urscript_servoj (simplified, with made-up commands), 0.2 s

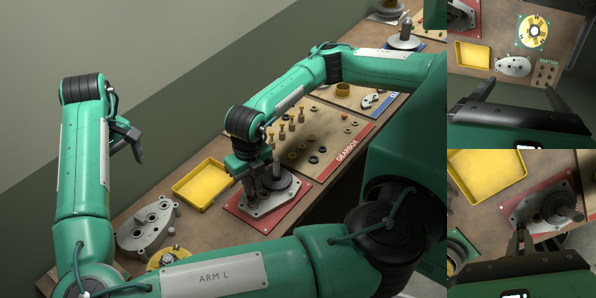R joints 77 7 -84 103 -102 97 -69, 453 92 87, -1 0 -100, -28 -96 0, 11. L joints 95 55 -77 96 -86 106 -139, 598 348 263, 1 -1 -100, 0 100 -1, 110. Torso joints 612. Base. Camera -32 628 880, 54 -51 -67, -75 -66 -10
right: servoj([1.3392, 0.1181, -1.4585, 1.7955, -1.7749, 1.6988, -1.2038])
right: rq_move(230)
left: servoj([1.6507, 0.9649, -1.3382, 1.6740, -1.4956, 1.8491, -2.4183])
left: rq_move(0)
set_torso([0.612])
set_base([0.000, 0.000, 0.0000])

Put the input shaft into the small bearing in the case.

right: servoj([1.3296, 0.1187, -1.4696, 1.7935, -1.7880, 1.6884, -1.2053])
right: rq_move(254)
set_base([0.000, 0.000, -0.0001])
